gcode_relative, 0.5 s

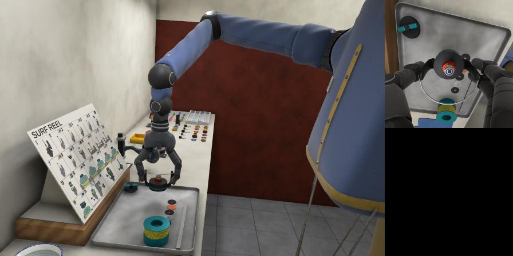R 651 -166 102, -1 3 -100, -97 -25 1, 91, tips 0 -59 176, 15 55 178, -15 53 178. Base. Camera 376 808 578, 16 -95 -27, -98 -18 7

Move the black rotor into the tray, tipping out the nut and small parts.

G91 G1 X-3.2 Y11.7 Z-32.1 A10.4 B3.0 C0.3 S75.8
